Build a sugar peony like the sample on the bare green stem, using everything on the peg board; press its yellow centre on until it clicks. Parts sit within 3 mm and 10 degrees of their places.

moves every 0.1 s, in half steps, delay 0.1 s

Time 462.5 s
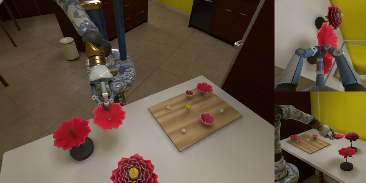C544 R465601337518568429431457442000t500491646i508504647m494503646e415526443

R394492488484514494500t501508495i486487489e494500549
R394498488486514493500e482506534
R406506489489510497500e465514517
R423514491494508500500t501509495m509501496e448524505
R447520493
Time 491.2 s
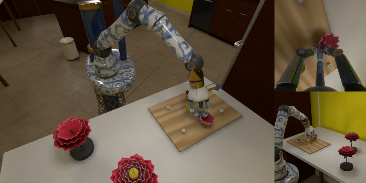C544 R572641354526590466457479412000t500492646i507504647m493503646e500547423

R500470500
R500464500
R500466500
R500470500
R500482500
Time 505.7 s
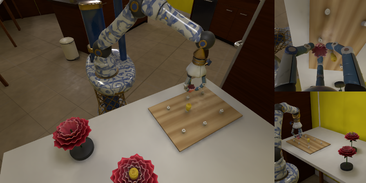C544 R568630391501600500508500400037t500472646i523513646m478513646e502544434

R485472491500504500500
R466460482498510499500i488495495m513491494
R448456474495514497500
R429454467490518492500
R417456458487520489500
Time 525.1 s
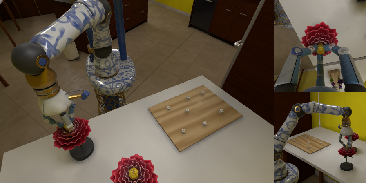C544 R436608322500600496471496404019t500484646i516509645m484509646e463539402

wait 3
R500502500
R500506500
R500508500
R500508500
R500510500t500517491i477488486m524487485
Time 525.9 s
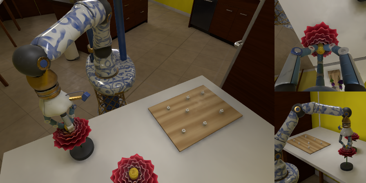C544 R436609322500600496471496404019t500484646i516509645m484509646e463540401

R500514500t500520489i474487484m527486482
R500518500t500522487i472485481m529484479
R500520500t500523486i470484479m531483477
R499522498i471483479m529483479
hold
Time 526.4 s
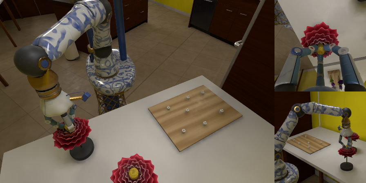C544 R436609322500600495471495404019t500485645i516510645m484510645e463539402

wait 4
R499512498
R499502498
R499498498
R500496500
hold
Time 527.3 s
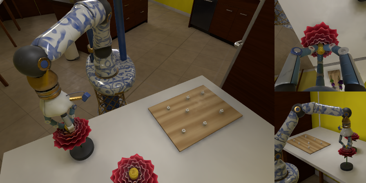C544 R436609322500600496471496404019t500485645i516509645m484509645e463540402

Rt500521488i474485482m527485481
Rt500523486i471483479m530483478
hold
Rt500518490i477487485m523487485
R500496500t500506497i492495496m509495496
R500494500t500499500i501500500m499500500
Rt500499500i501501500m499501500
Rt500499500i501501500m499501500
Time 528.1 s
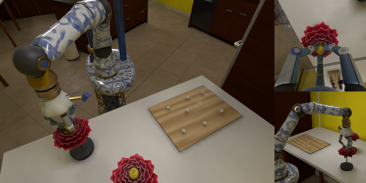C544 R436609322500600496471496404022t500483646i517509646m483509646e463540402

Rt500499499i501501499m499501499
Rt500499499
R500498500i501501500
R498488501t500498500
R499474502498500501500t500497501i501501501m499501501
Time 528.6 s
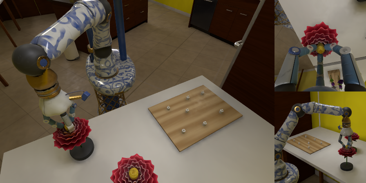C544 R436608322500600496471496404026t500481645i519511645m481511645e463539402

R501460510490500501500t500496501i501501501
R501454520482500501500t500494501i504502501m496503501
R502464539473500501500t500492501i506503501m494504501
R503480551469500502500
R504492557468500502500i504502500
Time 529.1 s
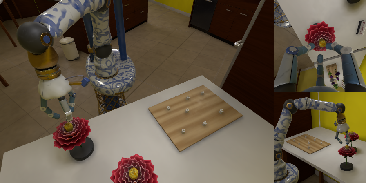C544 R436599327499598480471481406039t500472646i523513647m477514647e462531414

R502498555468500502500
R501502558470500504500
R502506557472500503500
R508504556473500501500e360500596
R507496550477500500500e393512580
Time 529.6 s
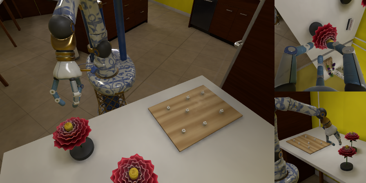C544 R437598342496588453471454416044t500470647i526515646m475515647e441520447

R504490540488500501500
R501490529
R502494514
R499498504
hold
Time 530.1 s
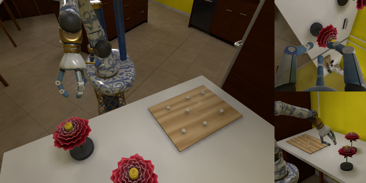C544 R437596349496584446471448420044t500470647i526515646m475515647e425522460

hold
hold
hold
hold
hold
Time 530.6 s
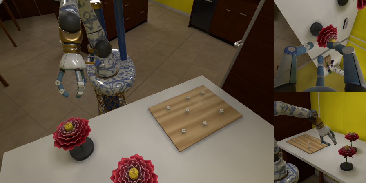C544 R437596349496584447471448420044t500470647i526515646m475515647e425522460

hold
hold
hold
hold
hold
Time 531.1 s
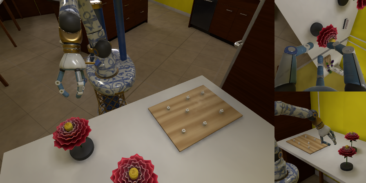C544 R437596349496584447471448420044t500470647i526515646m475515647e425522460

done
